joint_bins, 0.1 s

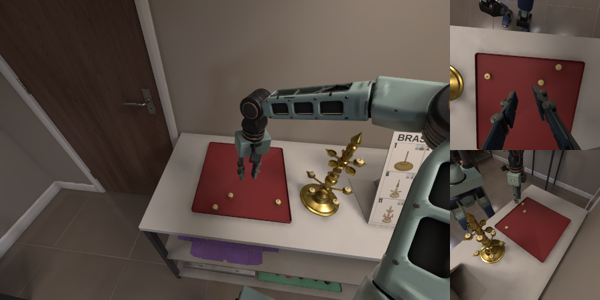R joints 18 52 75 106 -54 68 40, 425 253 186, 0 0 -100, -57 82 0, 34. Torso joints 407. Camera -4 166 727, 66 27 -70, 38 -93 0

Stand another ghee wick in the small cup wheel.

116 135 120 123 122 126 132 69 129
